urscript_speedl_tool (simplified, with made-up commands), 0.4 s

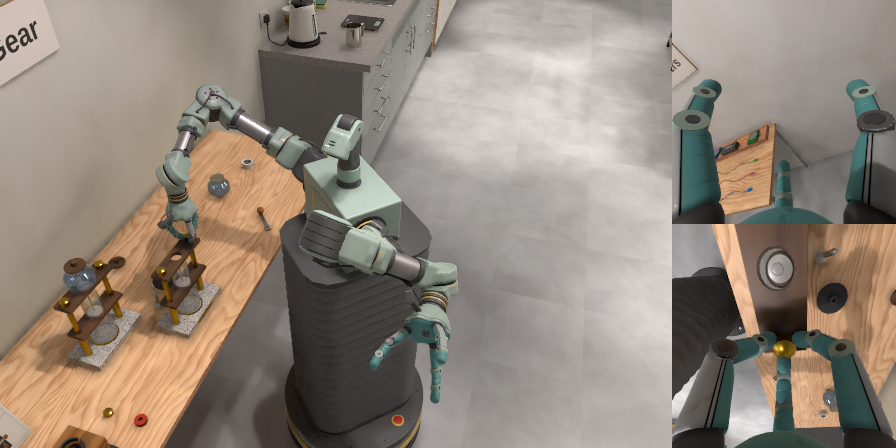R -478 1230 1348, 1 100 0, -58 1 82, 22, tips 0 -19 146, 16 10 146, -16 9 146. L 142 955 652, -30 7 -95, -95 0 30, 142, tips 0 82 147, 71 -41 147, -71 -41 147. Base. Camera 1500, -1 66 75, 100 1 0

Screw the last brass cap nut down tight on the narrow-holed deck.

right: speedl(in_tool([0.001, 0.000, -0.006, -0.01, 0.01, -0.17]), a=5)
right: rq_move(206)
right: set_thumb([0.000, -0.020, 0.006])
right: set_index([0.023, 0.009, 0.007])
right: set_middle([-0.023, 0.014, 0.008])
left: speedl(in_tool([0.000, 0.000, 0.000, 0.00, 0.00, 0.00]), a=5)
left: rq_move(0)
left: set_thumb([0.000, 0.000, 0.000])
left: set_index([0.000, 0.000, 0.000])
left: set_middle([0.000, 0.000, 0.000])
set_base([0.000, 0.000, 0.000])
